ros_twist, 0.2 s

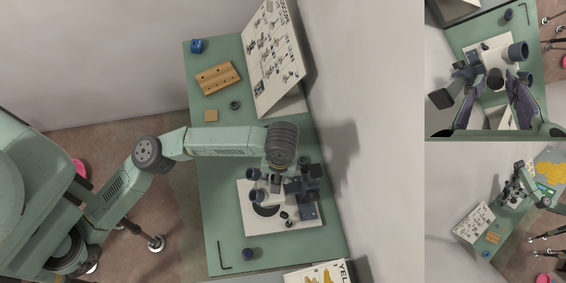R 608 464 283, 0 1 -100, -93 -37 0, 42. Base. Camera 730 127 1295, -30 30 -90, 84 54 -10

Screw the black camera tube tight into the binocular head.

twist: {linear: {x: -0.002, y: -0.002, z: 0.001}, angular: {x: 0.00, y: -0.05, z: 1.95}}
gripper: {position: 0.042}
cmd_vel: {linear: {x: 0.000, y: 0.000}, angular: {z: 0.00}}
